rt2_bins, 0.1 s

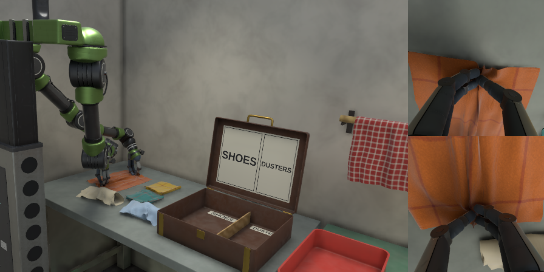R 419 129 797, 3 -1 -100, -4 -100 0, 0, tips 0 -9 145, 12 4 147, -12 4 146. L 655 123 797, 3 -2 -100, -3 -100 2, 0, tips 0 8 145, 12 -2 147, -12 -3 146. Base. Camera -780 -1379 1532, 80 56 -23, 58 -81 5

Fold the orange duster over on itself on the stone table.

0 128 128 132 127 131 130 255 128 128 128 128 128 128 128 128 128 128 128 132 129 130 128 255 128 128 128 128 128 128 128 128 128 128 128 128
